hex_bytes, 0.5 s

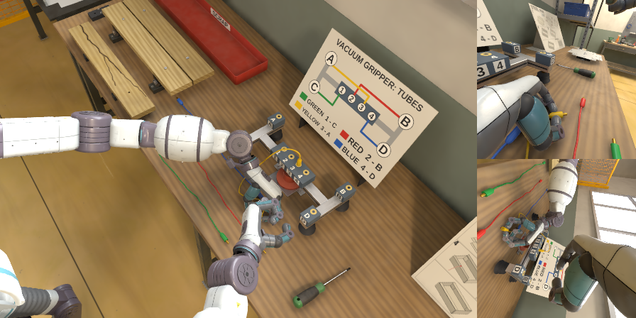R 123 996 494, 84 41 36, -36 -8 93, 9, tips 24 37 134, 26 79 135, 9 54 93. L 69 1231 604, -19 77 -61, -96 -2 27, 0, tips 26 -43 132, 27 -71 134, 9 -54 81. Camera 1229, 0 83 56, 100 0 0

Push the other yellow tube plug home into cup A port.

800801800800800800EB080080080080080080080080080091F7FC6A9800800800FFF7FD8168097FE7E98178007F37F2
